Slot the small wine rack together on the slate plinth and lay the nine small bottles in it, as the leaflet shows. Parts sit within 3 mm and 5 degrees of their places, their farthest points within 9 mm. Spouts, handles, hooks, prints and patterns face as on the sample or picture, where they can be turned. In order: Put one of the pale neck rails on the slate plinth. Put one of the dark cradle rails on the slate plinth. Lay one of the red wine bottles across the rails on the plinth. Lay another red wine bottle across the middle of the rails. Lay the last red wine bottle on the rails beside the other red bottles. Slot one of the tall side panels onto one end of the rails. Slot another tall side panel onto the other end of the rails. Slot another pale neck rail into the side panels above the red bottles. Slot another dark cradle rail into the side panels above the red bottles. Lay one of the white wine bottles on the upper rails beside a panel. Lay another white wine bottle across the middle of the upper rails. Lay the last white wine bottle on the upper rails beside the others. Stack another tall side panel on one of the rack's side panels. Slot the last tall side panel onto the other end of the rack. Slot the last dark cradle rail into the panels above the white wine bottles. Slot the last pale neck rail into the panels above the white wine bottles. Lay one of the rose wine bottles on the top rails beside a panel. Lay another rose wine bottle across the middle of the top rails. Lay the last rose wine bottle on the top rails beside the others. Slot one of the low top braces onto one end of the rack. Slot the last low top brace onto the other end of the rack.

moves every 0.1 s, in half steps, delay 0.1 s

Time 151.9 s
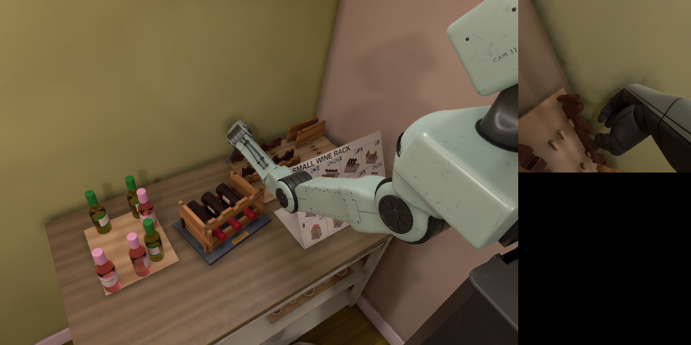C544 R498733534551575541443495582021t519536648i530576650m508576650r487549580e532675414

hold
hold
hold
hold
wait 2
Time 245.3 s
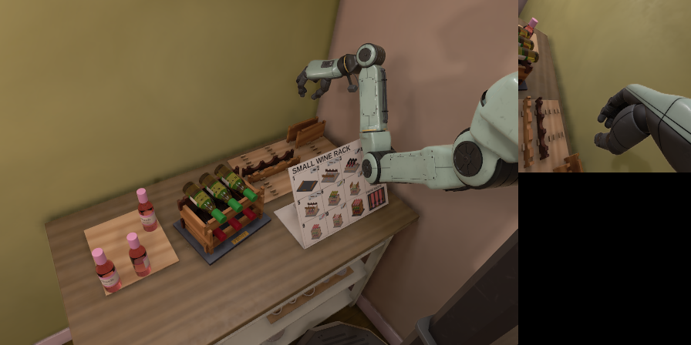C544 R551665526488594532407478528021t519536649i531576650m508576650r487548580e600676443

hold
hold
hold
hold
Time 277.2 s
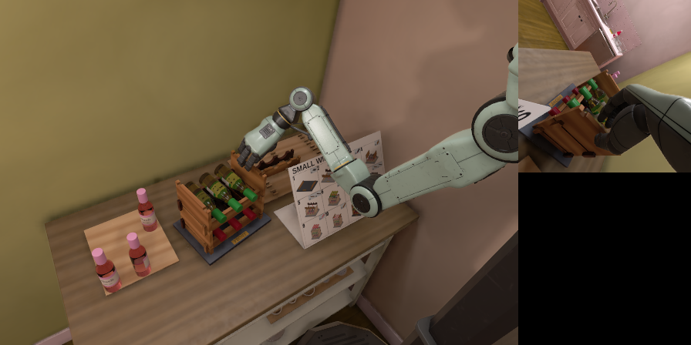C544 R501690461471593522428494431022t519535649i531577650m508576650r486549579e584673411

R514476536490530495500
R516490545489534497500
R517500546489534497500
R517510546490534495500
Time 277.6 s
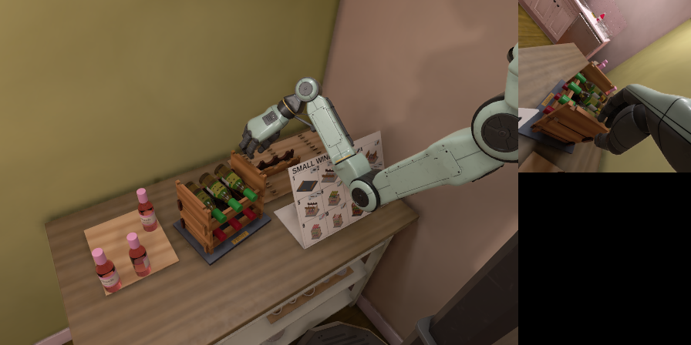C544 R504686469479596520414491449022t519535649i531577650m508576650r486549579e584671415

R514518546493536495500
R513526547493536495500
R516530548492534494500
R516532548492534494500
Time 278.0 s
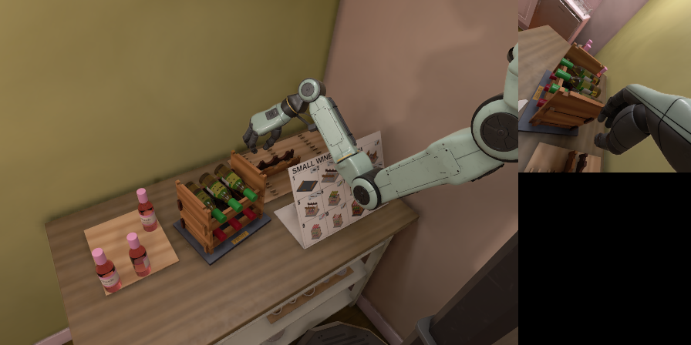C544 R508691480488598517403492475022t519535649i531577650m508576650r486549579e586671416

R513534547493536495500
R514534546493536495500
R516534548493534495500
R516536548493534495500
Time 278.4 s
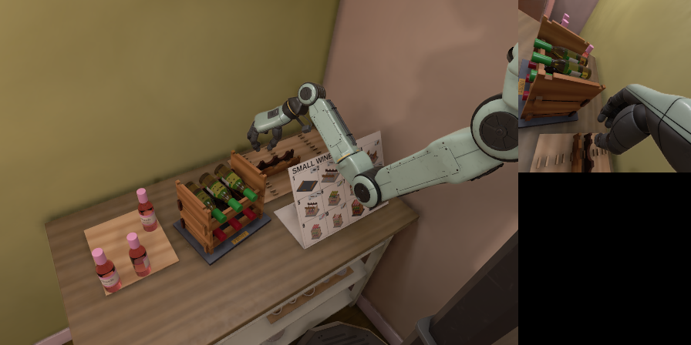C544 R512698490496599512400496503022t519535649i531577650m508576650r486549579e586670417

R516536548493536495500
R516536548493536495500
R516536548495534497500
R516538548495534497500
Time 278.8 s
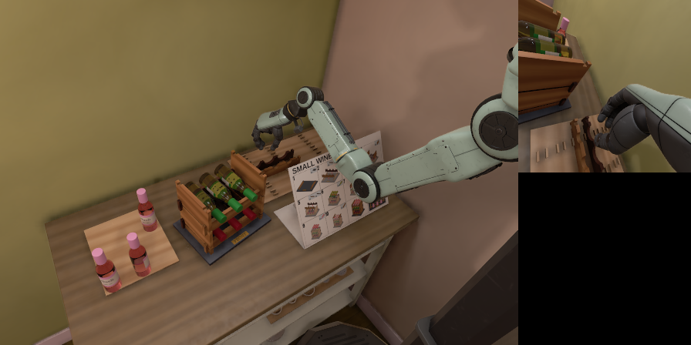C544 R516707501502600506405500530022t519535649i531577650m508576650r486549579e586669420

R517538546493536495500
R516538545493536495500
R514538546496536496500
R516538545496536496500
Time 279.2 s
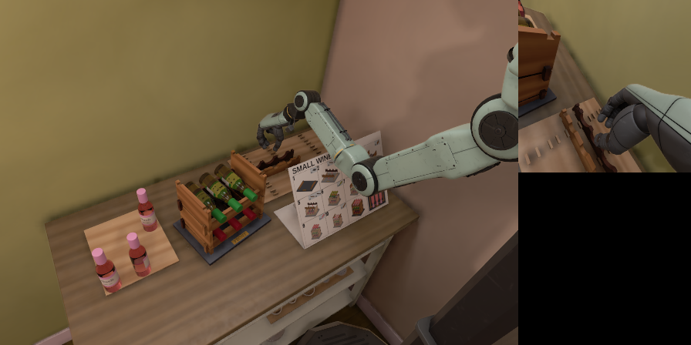C544 R519715511506600499416506555022t519535649i531577650m508576650r486549579e585666424

R516538542495534497500
R515540540495534497500
R515540538495534497500
R513536529496530496500
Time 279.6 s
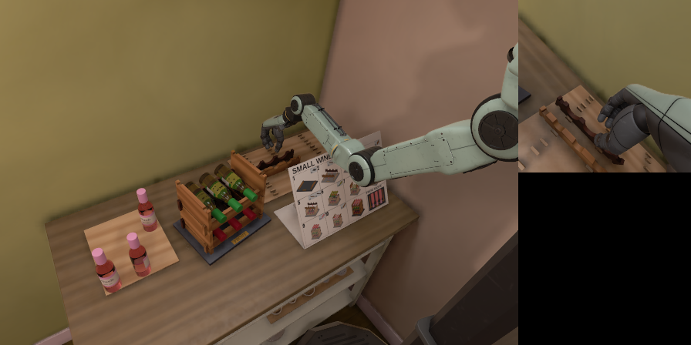C544 R523724520508599491434512574022t519535649i531577650m508576650r486549579e583662429

R507532520497524497500
R504530510499514499500
R503524503
R501516499
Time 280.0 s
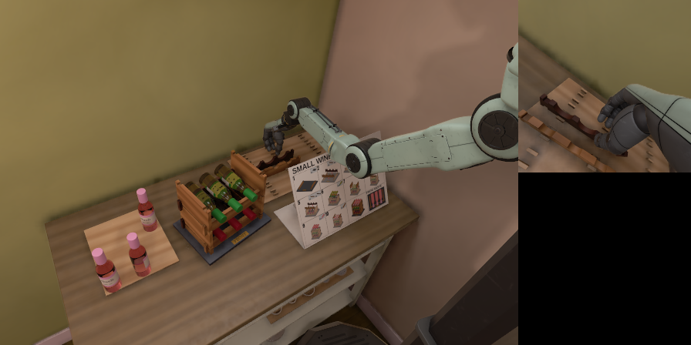C544 R525731524508599487447515583022t519535649i531577650m508576650r486549579e581658434

hold
hold
hold
R499512499500502500500
R499524499
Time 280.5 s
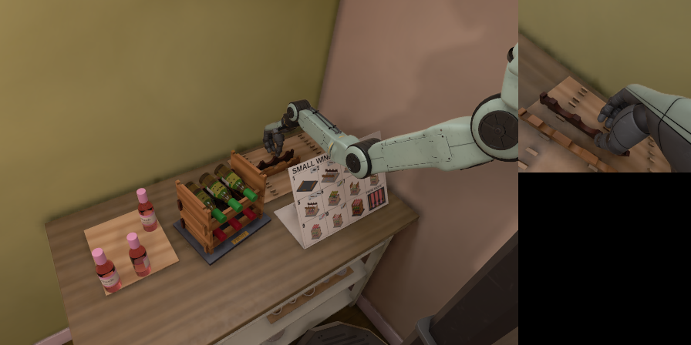C544 R525732524508599488446515583022t519535649i531577650m508576650r486549579e581658433

R500530500
R501528501
R500528500
R500528500t501502499m500499500
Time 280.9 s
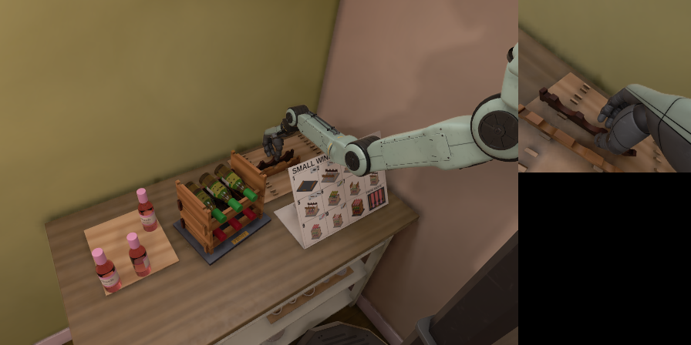C544 R525739524508599487447515584022t519535649i531577650m508576650r486549579e580657435

R500528500i500499500
R500526500
R500520500
R500514500
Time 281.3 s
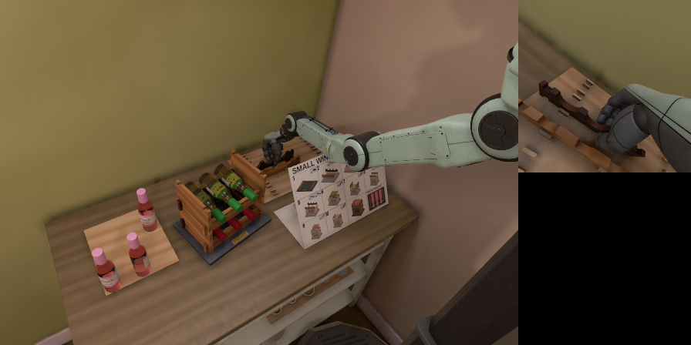C544 R525745524508599487447515584019t520537648i531576650m508576650r486549579e579654437

R500508500
hold
hold
Rm500499500
Rt500503500i500496500m500496500
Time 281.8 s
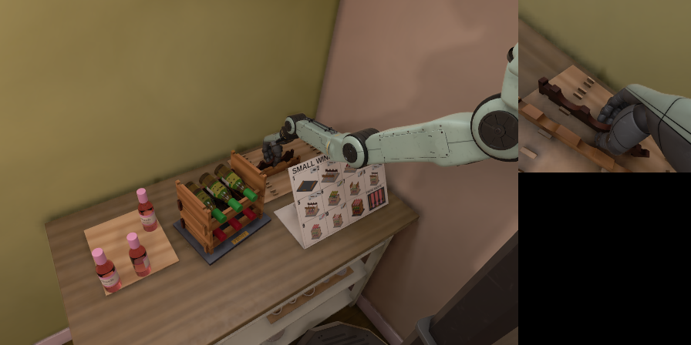C544 R525747524508599488447515584019t520537648i531576650m508576650r486549579e578653438

Rm500496500
Rt500503500m500496500
Rt500503500i500496500m500496500
Rt500503500i500496500m500496500
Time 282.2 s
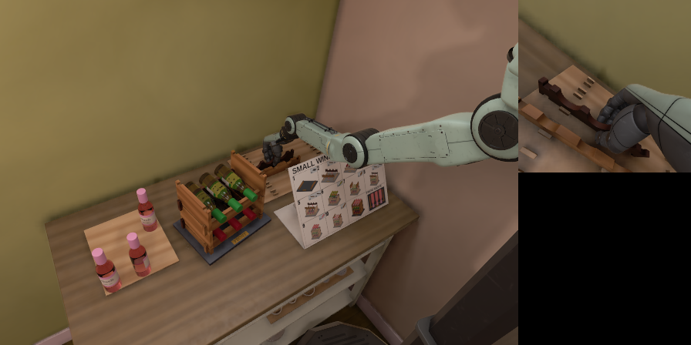C544 R525747524508599488447515584012t520540648i531572650m508571650r486549579e578653438

Rm501500500
Rt499500500i499500500m500499500
Rt500504499i499499500m500498499r500500499
Rr500500497
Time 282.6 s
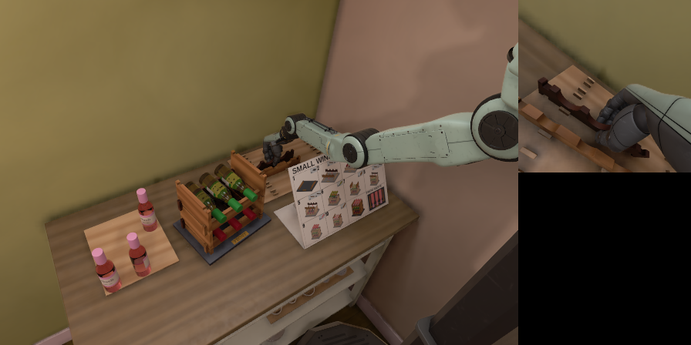C544 R525747524508599488447515584010t520540649i531570650m508570650r486549579e578653438

Rr500500496
R501496499i500498499m500497499
R500490500r500501497
R500488500
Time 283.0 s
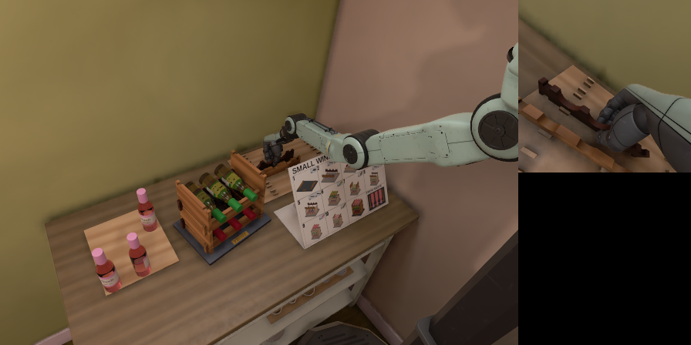C544 R525746524508599488447515584009t520541649i531569650m508569650r486549575e578654438

R500486500
R501486499
R500488500
R500494500
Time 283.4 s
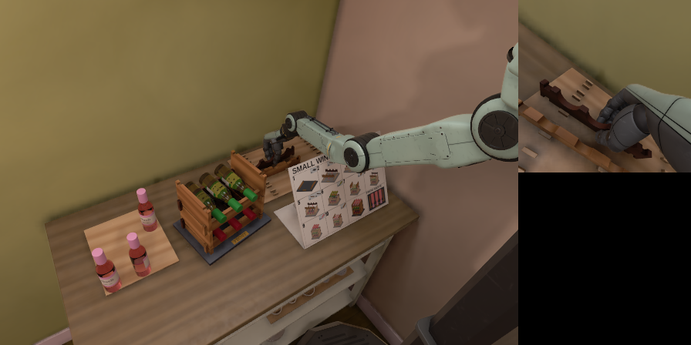C544 R525743524508599488447515584009t520541649i531569650m508569650r486550574e579656436

hold
hold
R500486500t500506498i499498499
R500472500t501514496i499494498m499494497r500500499
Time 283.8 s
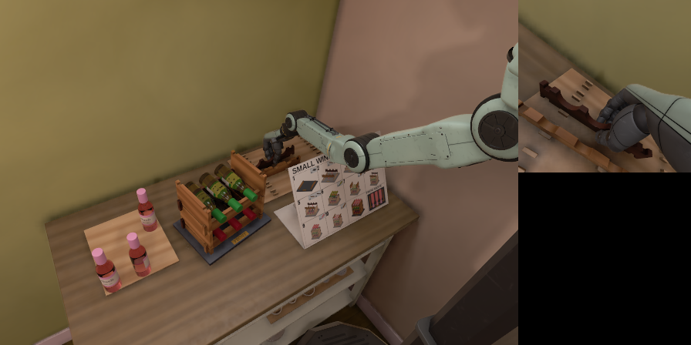C544 R525743524508599487447515584009t520541649i531569650m508569650r486550574e579656436

R500464500t502522492i498490496m499490495r500500498
R501462499t502524491i498488496m499488495r500501497
R500466500r500501497
R500476500r500501497
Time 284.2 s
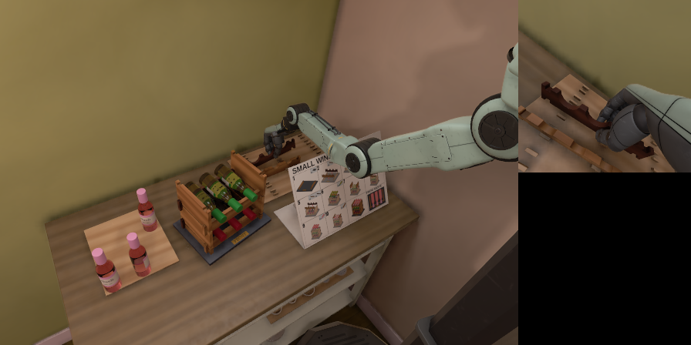C544 R525735524508599488447514584006t520544648i531569650m508568650r486550571e581658434

R500488500r500501497
R500496500
hold
hold
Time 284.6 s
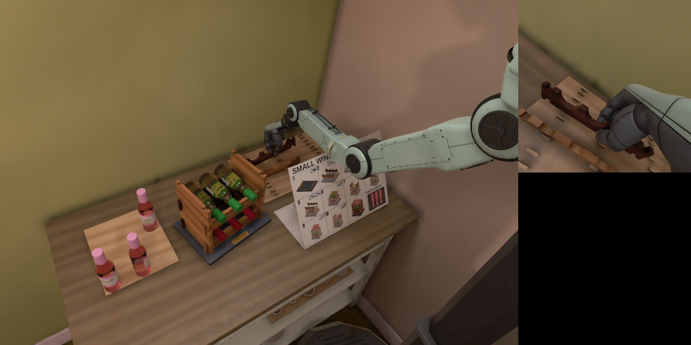C544 R525732524508599488447515584006t520543648i531569650m508568650r486552568e581659433

hold
R496484496501498501500
R488468489
R474452477500496503500
R461440468501494504500
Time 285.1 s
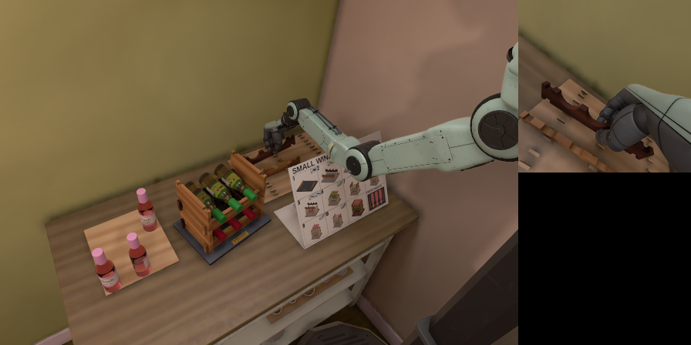C544 R524729523507599488446514583006t520543648i531569650m508568650r486552568e581660432

R449436458501494504500
R442434453500496506500
R438434451500494506500
R439438450500494506500
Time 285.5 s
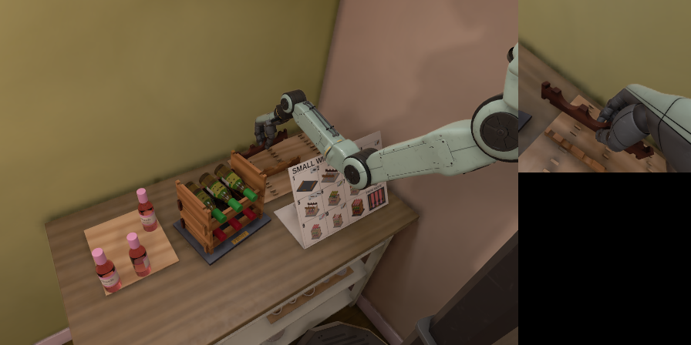C544 R513715514504599490443510581006t520543648i531569650m508568650r486552568e579663426

R439440450500494506500
R436440450500494506500
R436440447498494507500
R438442446498494507500
